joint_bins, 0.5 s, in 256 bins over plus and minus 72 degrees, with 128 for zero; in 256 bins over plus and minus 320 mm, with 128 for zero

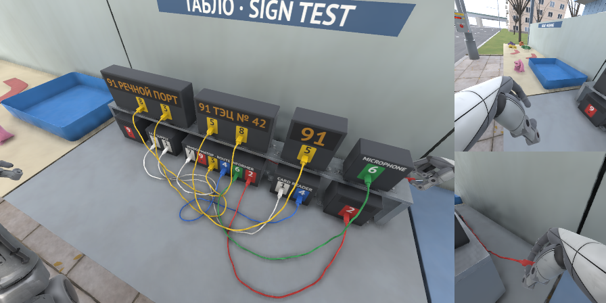R joints -6 68 16 88 105 -65 -4, 498 -605 917, 0 57 -82, 100 0 0, 1, tips 18 38 121, 21 62 123, 7 49 67, -11 47 60. L joints 11 23 44 138 23 -108 56, 446 560 1046, 58 -28 -77, -43 -90 0, 15, tips 16 -28 122, 18 -73 124, 7 -47 80, -11 -44 71. Torso joints 734. Base. Head 0 46. Camera 134 -2 1434, 69 0 -72, 0 -100 0

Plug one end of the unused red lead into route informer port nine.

82 123 160 165 117 146 158 0 129 133 125 129 124 124 128 128 128 128 128 128 128 128 128 128 128 128 128 38 128 128 128 128 128 128 128 128 128 128 128 128 128 128 128 128 128 128
